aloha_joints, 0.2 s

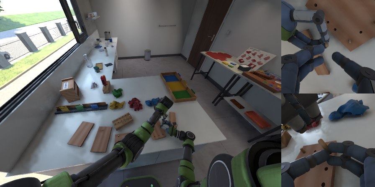R joints 33 -4 84 88 -96 11, 538 -256 880, 88 40 -26, 33 -90 -28, 0, tips 0 -6 129, 12 8 131, -12 4 130. L joints -46 42 60 -25 -95 -89, 548 -241 945, -8 -28 -96, 68 69 -26, 13, tips 0 15 145, 12 -15 147, -12 -14 147. Torso joints 654. Base. Head -6 43. Camera 116 -12 1665, 72 -7 -69, -10 -99 0
[-0.798, 0.737, 1.043, -0.442, -1.658, -1.553, 0.10, 0.000, 0.015, 0.145, 0.012, -0.015, 0.147, -0.012, -0.014, 0.147, 0.585, -0.074, 1.459, 1.532, -1.671, 0.195, 0.00, 0.000, -0.006, 0.129, 0.012, 0.008, 0.131, -0.012, 0.004, 0.130, 0.654, 0.000, 0.000, 0.000, -0.103, 0.756]

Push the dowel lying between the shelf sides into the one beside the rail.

[-0.804, 0.744, 0.998, -0.439, -1.621, -1.527, 0.10, 0.000, 0.016, 0.146, 0.012, -0.015, 0.147, -0.012, -0.014, 0.147, 0.585, -0.072, 1.453, 1.535, -1.673, 0.186, 0.00, 0.000, -0.005, 0.128, 0.012, 0.002, 0.127, -0.012, 0.004, 0.130, 0.655, 0.000, 0.000, 0.000, -0.103, 0.756]
